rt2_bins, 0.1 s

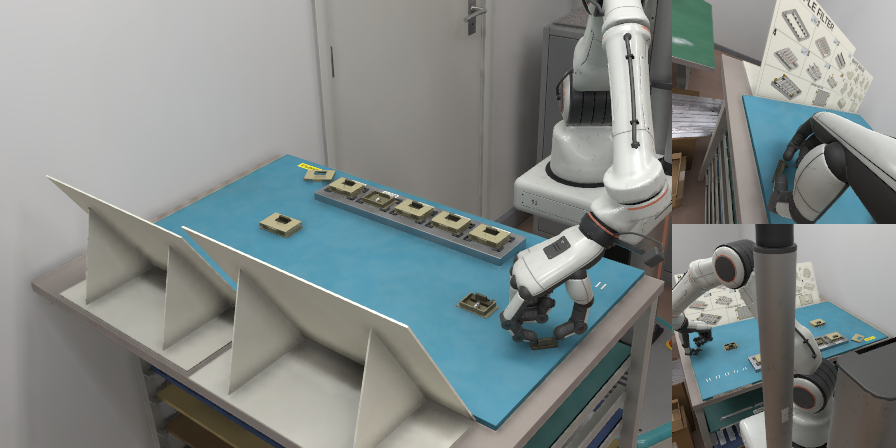R 645 234 24, 2 -1 -100, 73 -68 2, 13, tips 24 42 155, 25 91 157, 9 62 105, -14 57 94, -31 55 85. Base. Camera 1662 766 904, -62 -60 -50, -66 74 -7

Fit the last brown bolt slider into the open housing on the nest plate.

0 128 128 127 128 128 128 246 128 130 128 128 126 128 128 128 128 128 128 128 128 128 128 128 128 128
